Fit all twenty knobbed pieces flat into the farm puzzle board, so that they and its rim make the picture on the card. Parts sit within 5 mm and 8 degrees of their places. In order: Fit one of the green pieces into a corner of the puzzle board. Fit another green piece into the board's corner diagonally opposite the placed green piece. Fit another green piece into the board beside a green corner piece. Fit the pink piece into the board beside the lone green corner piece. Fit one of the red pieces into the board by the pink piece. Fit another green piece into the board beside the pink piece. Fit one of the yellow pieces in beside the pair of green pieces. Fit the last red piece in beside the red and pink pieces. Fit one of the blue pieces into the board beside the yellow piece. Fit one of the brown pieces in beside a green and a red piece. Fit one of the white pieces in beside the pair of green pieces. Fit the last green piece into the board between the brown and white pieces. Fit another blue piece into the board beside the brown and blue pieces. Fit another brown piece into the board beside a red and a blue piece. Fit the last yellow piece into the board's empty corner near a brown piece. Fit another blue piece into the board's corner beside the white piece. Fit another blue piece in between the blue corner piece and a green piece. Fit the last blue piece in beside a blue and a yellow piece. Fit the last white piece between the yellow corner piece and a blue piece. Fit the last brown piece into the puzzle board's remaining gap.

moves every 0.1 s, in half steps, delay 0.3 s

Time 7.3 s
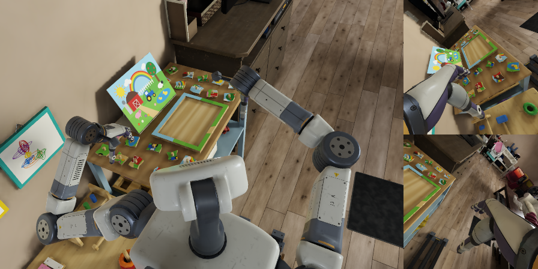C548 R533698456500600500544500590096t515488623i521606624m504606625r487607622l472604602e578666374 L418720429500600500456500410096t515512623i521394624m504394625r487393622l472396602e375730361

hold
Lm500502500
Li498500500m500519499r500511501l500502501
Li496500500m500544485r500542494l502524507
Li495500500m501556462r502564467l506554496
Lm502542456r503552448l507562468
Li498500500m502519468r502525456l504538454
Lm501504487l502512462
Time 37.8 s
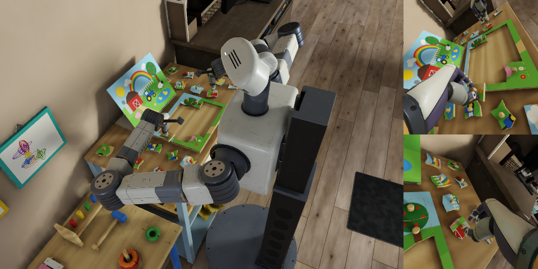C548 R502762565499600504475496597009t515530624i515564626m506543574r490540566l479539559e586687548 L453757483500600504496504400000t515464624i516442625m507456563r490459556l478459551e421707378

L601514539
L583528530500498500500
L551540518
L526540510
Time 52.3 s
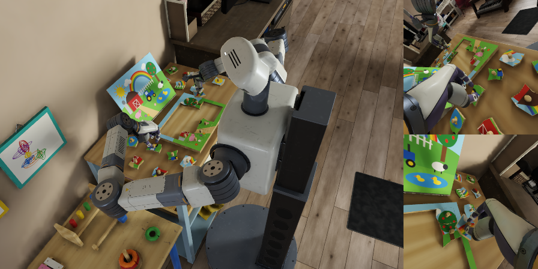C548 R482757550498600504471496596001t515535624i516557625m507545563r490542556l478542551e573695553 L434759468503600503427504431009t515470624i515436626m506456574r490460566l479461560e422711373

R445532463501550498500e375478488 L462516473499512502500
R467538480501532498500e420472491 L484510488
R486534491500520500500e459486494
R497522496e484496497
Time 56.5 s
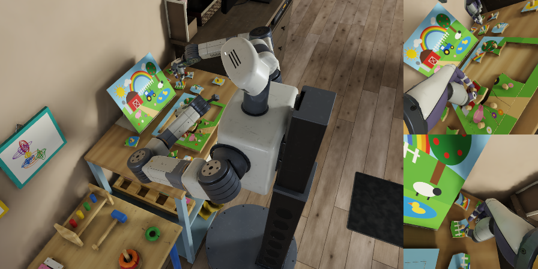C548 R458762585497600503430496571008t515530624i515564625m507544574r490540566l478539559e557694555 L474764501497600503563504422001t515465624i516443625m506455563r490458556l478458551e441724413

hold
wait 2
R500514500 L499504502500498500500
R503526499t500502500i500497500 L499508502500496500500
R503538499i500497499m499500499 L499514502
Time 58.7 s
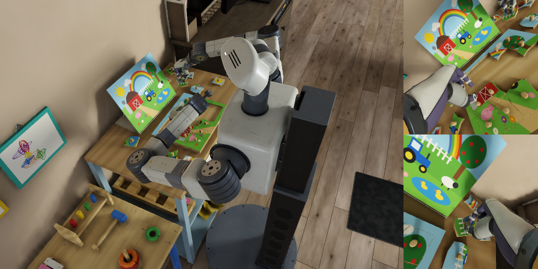C548 R464759576496600503411496545000t515535625i516557626m506544569r490540561l479540555e566692555 L464759495497600503583504444008t515470624i515436625m507457569r490459562l479461556e439723412

R542500387498436499500 L404510441499456502500r500500501l500500502
R528500385498434499500t502513496m500500497l500501498 L427516457499464502500m500500502
R516504390498436499500r499501499l500501499 L450518470500474500500l501500501
R501514405498442499500 L474514485
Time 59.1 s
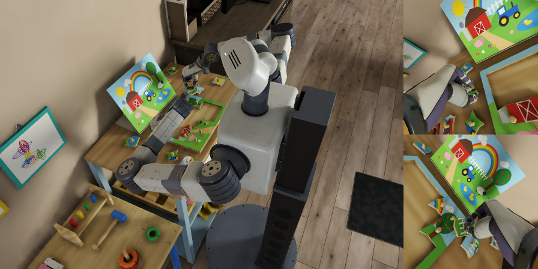C548 R476757553496600501400496498000t515535625i516557626m506544565r490541557l479541552e581688551 L440760480496600501598504479009t515470624i515436625m507457573r490460566l478461558e432722399

R491526425498452499500m500501499r499501499
R487536452498466499500
R492540474498478499500
R496528489
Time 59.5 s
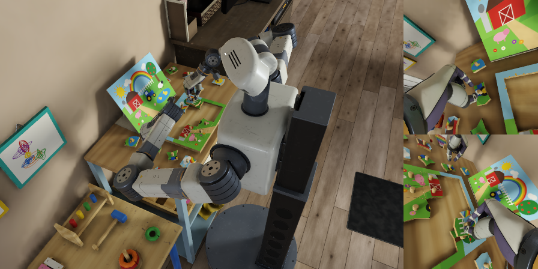C548 R477758536495600499407496464000t515535625i516557626m507544564r490542557l478542551e580688551 L434762476496600501600504491009t515470624i515436625m507457574r490460566l479461559e431724395

hold
R500502500
hold
hold
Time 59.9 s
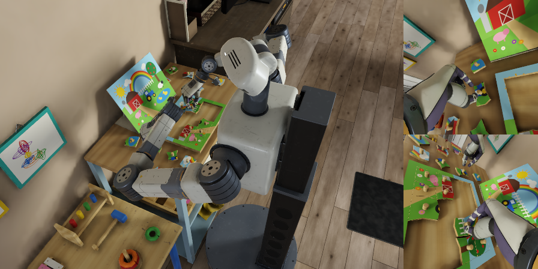C548 R476765531496600498412496452001t515535625i516557626m507545563r490542556l478542551e575691553 L434763476496600501599504491009t515470624i515436625m507457574r490460566l479461559e431724396

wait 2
R500502504500504500500 L502512501e501498503
R499506506500510500500 L503526504t500497500i500503500
R500514504 L503536504i501504499m499500500r500500499
R499516502 L501538503i500505500r500499500
R498516504 L500528500t500497500i500504500r500499500
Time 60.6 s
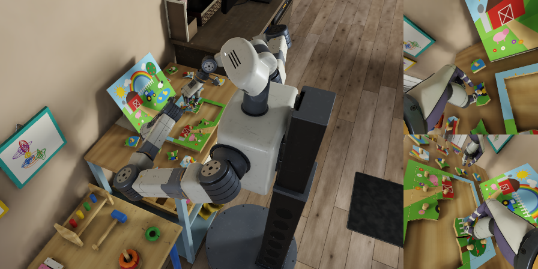C548 R476765532496600498412496454001t515535625i516557626m507545563r490542556l478542551e575691553 L434764476496600501599504491009t515470624i515436625m507457574r490460566l479461559e432724396

R497510505t501510497i501491497r500501499 L500518500t500497500r500500501
R500508504t500503499i500497499r500501500 Li501505500
Rt500499500i500501500r500499500 Lt500499500i500502499
Rt500497500i500503500r500499500 Lt500496499i501507498m500500499r500500498l500500499
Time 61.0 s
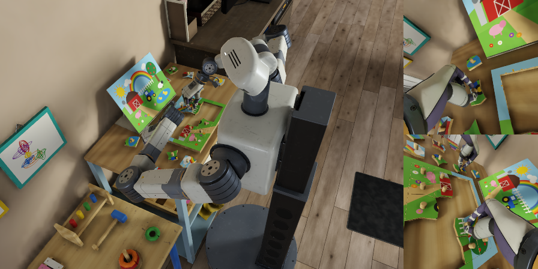C548 R475768533496600498410496456001t515535625i516557626m507545563r490542556l478542551e574692553 L434770477496600501599504490003t515467624i516441626m506457574r490459566l479460559e433726395

R499498502500502500500t500495500i500504500 L500498500t501491497i502510496m501500497r500500497l500500497
R498482504500506500500t500494499i499506499m500498503r500500503l501498502 L500482500500506500500t501489496i502510496
R496464509500514500500t500496500m500499504r500499504l500499503 L503464504500516500500t501488496i502511496m500500497r500500497
R490450526500528500500t500499500i499502500m500499508r500499508l501498506 L513448510500532500500t501489497i501510497m500500497r500500497l501499498
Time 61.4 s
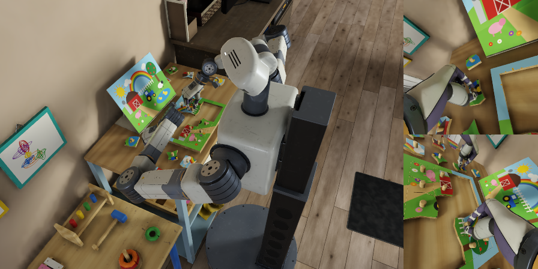C548 R475768533496600498410496456003t515534625i516559626m507545563r490542556l478542551e574692553 L434771477496600501599504491002t515467624i516443625m506457574r490460566l479461559e433727395

R483450550500540500500 L526446519500546500500m500500497r500500497l501499498e478460494
R471466584500550500500i500499500m500500503l500500503 L542452533500560500500m500500497r500500497l500499498
R463486611500556500500m500500502r500500502l500500502 L555464544500566500500
R455498627500558500500m500500502l500500502 L565480550498568499500i502511496m500500497r500500497l500500498
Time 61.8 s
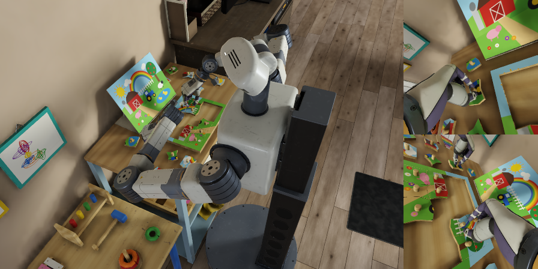C548 R474761536496600498405496468010t515529625i515565626m507543569r490540562l479540556e577690552 L436764478496600501597504477001t515465624i516443625m506456570r490460562l479460556e430722394

R452500634500558500500r500500501e454504514 L567492554500568500500
R452500639502558501500m499500502e445500514 L571498556500570500500
R452500639503558499500e437504512 L569500555501568498500m500500497r500499498l500499498e502484523
R453500637503558499500 L569500555501568498500e503482526
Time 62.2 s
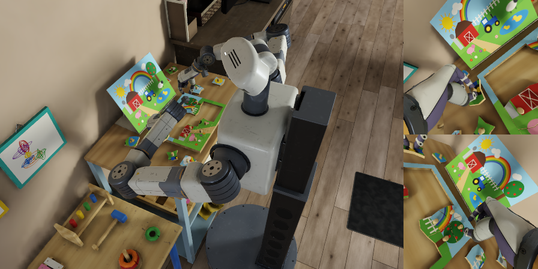C548 R467758557496600499400496504009t515530625i515564625m507543572r490540565l478539559e571691553 L446757486497600502578504438001t515466624i516443625m506456567r490460559l479459553e429717396

R452502639503558499500 L568500557501568498500e506484529
R451502641502558501500 L568500557503568499500m500499499r499499499e509484533
R450504638502558501500 L567500556501568498500
R454508624502554501500 L566500553501568498500
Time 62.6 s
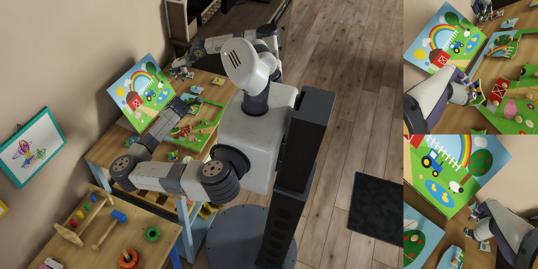C548 R458758584497600501409497541009t515530625i515564625m506543574r490540566l478539559e558692556 L460757497498600503543503410001t515466624i516444625m507456564r491459557l478458551e429714402

R462516608503548499500 L560502551501568498500t502489496r500498499
R472520582503538499500 L553512543503560499500
R481522555503528499500 L541524535503550499500
R489514528 L527536522500536500500
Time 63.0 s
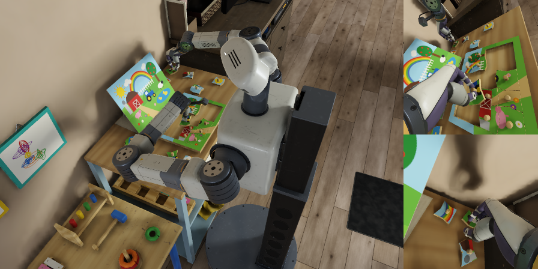C548 R449759609497600502430496572009t515530625i515564625m506543574r490540566l478539559e538695555 L473757508500600503498503400001t515466624i516444625m507455563r490458556l478458551e432711410

R495506511503506499500 L515538511500522500500
L505528503500510500500
hold
hold
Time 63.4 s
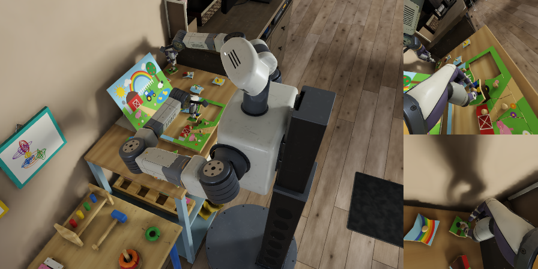C548 R446762619497600503443496582009t515530625i515564625m506543574r490540566l478539559e528698552 L480762514501600503468503405001t515466624i516444625m507455563r490457556l478458551e436712415

hold
hold
hold
hold
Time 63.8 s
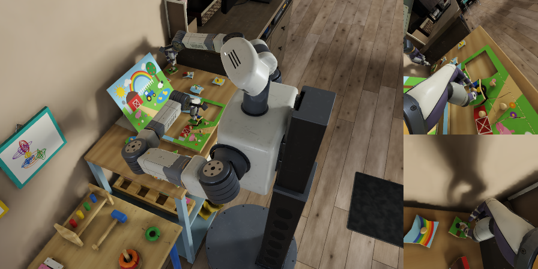C548 R446762619498600503443496582009t515530625i515564625m506543574r490540566l478539559e528698552 L481765514501600504465504406001t515466624i516444625m507455563r490457556l478458551e437713415

R501514498 L501504503500494500500
R501526498t500501500i500499500 L503508504501488498500e507518499
R501538498t500506499i500496499 L503514504500488500500
R500536500t500505500i500496500 L500516500500494500500
R500528500t500505500i500496500 L501514498
R500518500t500503500i500497500 L503510495t502492498i501508497
Rt500504500i501495500 L504506495t500497499i500503499
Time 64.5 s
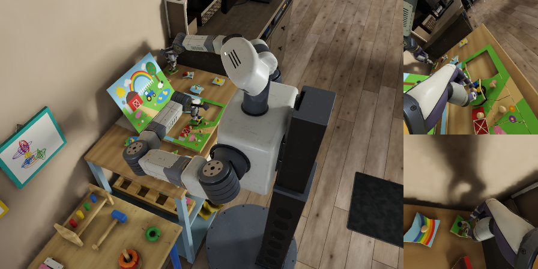C548 R446766619498600503443496582007t515531624i515563625m506543574r490540566l478539559e527700552 L481766514502600504470504405001t515466624i516444625m507455563r490457556l478458551e438716415

Rt500501500i500499500 L501504498t500501500i500499500
Rt501506498i501495498m500500499r500500499l500500499 Lt500503500i500497500
R500498500500498500500t501510496i501491496m501500497r500500497l501500497 L500500500t500504500i500496500
R500482500500492500500i501490496 L499482497500494500500
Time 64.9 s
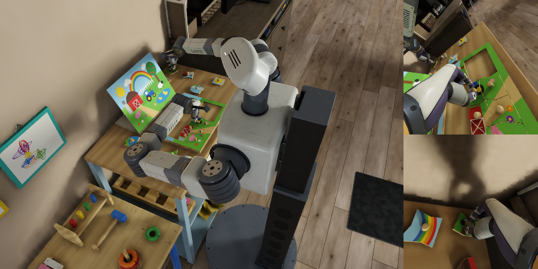C548 R446770619498600503443496582001t515535625i516560626m506543574r490540566l478539559e526702551 L481768514501600504471504404002t515466624i516443625m507455563r490457556l478458551e438717414

R504464497500482500500t501510497m500500497r500500497 L497464492500488500500t500501500i499496500m500500502r500501502l500501501
R508448488500466500500m500500497r500500497l501500498 L489450477500476500500m500500504r500502506l501503503
R513444477500450500500i502490497m500500497l500500498 L478454457500466500500m500501504r500501504l500502505
R522450464500438500500t501511497m500500497r500500497l500500498 L462470431500456500500m500501507r500503504l500501503
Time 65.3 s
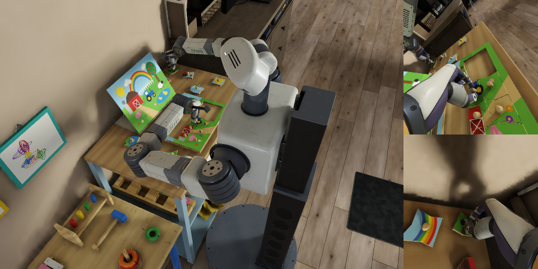C548 R446769619498600503441496580000t515536624i516558625m507543571r490540563l479540557e528700552 L481767513501600504473504404008t515470624i516439625m507455563r490457556l478458551e437716414

R528460451499432502500m500500497r500501497l500500498e566484516 L452488411500452500500m500500505r500501505l500500502
R534476443497428501500m500500497l500501498e562492509 L444498394500448500500l501500502
R534488441497428501500m500500497r500501497l500501498 L442500389500448500500m499500502
R535498439498428499500 L439502385498450499500m499500502r500500502l500500502e475510404
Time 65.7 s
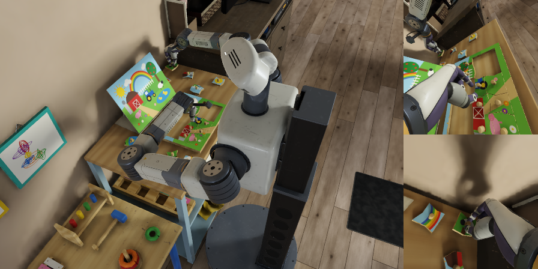C548 R449759614497600503417496556000t515537624i516559625m507544568r490540560l479540554e539697555 L476759504500600504496504400008t515470624i515437625m507456569r490460561l478461555e431716404

R535500439498426499500m500501498r500501498l500501498 L438504387497450501500l500500502e479508404
R536500437498426499500 L444508394497452501500m500500502e486508412
R536502437497426501500 L452512409497458501500l500500502
R535502439497428501500m500501499r499502499 L464518432498468499500
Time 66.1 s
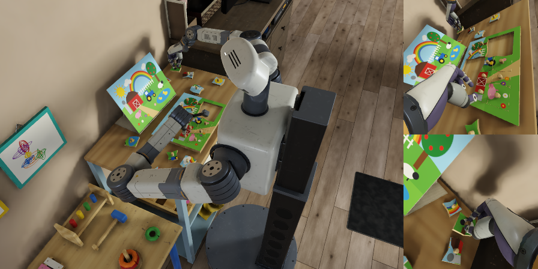C548 R454756604496600501402496518000t515537624i516559625m507544565r490541557l478541552e546698555 L466759485499600505526505404008t515470624i515437625m506456572r490460565l479461557e427719389

R535502439498428499500 L476520453498478499500
R535502439498428499500 L489514477498488499500
R535502439498426499500
R535502439498426499500 L500502500
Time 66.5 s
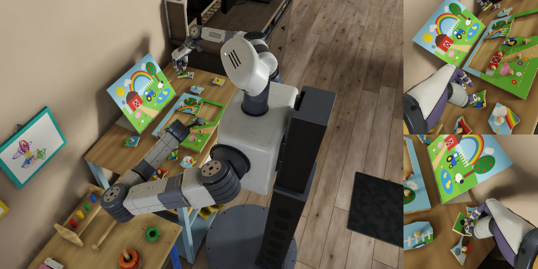C548 R461756592496600499405496469000t515537624i516559625m507545563r490542556l478541551e550699555 L457761467498600504552505415008t515470624i515437625m506456574r490460566l478461559e426721373

R536502437499426497500
R536502437499428497500e488496501
R536502437497428496500
R535502439497428496500
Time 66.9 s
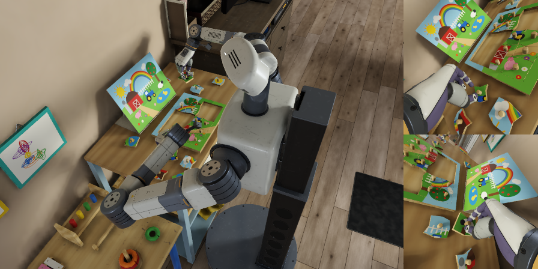C548 R469756579496600498435496425000t515537624i516559625m507546563r489543556l478541551e549700555 L455763464498600504557504418008t515470624i515437625m506456574r490460566l478461560e426722371

R534502438499426497500
R534502438499426497500
R536502437499426497500
R536502437499428497500
